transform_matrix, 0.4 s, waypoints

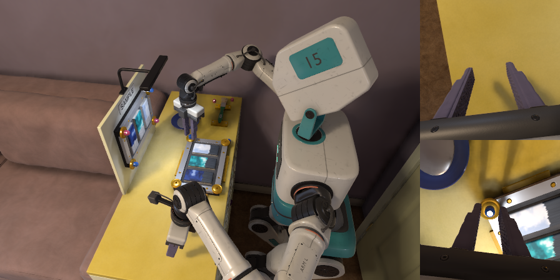R 509 -169 53, 0 0 -100, -88 47 0, 30. L 429 334 83, 24 1 -97, 4 -100 0, 56. Base. Camera 241 694 884, 15 -71 -69, -98 -20 0
right matrix: -0.472 -0.882 0.001 0.509 -0.882 0.472 0.000 -0.169 -0.001 -0.001 -1.000 0.053; gripper: 0.030
left matrix: 0.970 0.035 0.239 0.429 0.034 -0.999 0.009 0.334 0.239 -0.001 -0.971 0.083; gripper: 0.056
base: 0.000 0.000 0.000

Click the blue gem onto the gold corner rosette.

right matrix: -0.472 -0.881 0.003 0.509 -0.881 0.472 0.001 -0.169 -0.003 -0.002 -1.000 0.048; gripper: 0.000
